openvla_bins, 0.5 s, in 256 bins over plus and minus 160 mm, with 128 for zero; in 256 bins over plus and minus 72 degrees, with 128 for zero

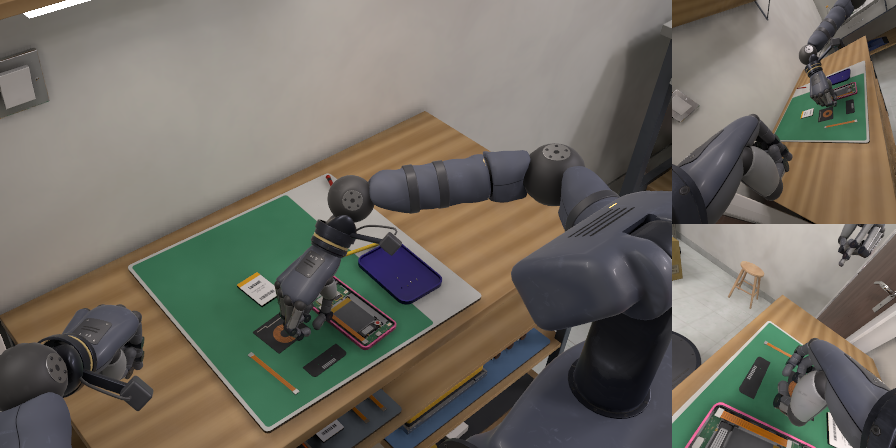R -40 171 1258, 1 85 53, -72 38 -59, 1, tips 18 35 106, 18 59 108, 6 43 74, -10 40 66, -21 39 59. L -251 174 999, 5 54 84, -24 83 -51, 0, tips 21 -44 80, 17 -48 125, 6 -44 74, -10 -40 66, -22 -39 60. Base. Camera 1796, 2 -75 -66

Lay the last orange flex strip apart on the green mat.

163 116 154 124 126 130 4 128 128 128 128 128 128 128 128 128 128 128 128 128 128 128 128 128 128 128 128 128 0 128 128 128 128 128 128 128 128 128 128 128 128 128 128 128 128 128 128
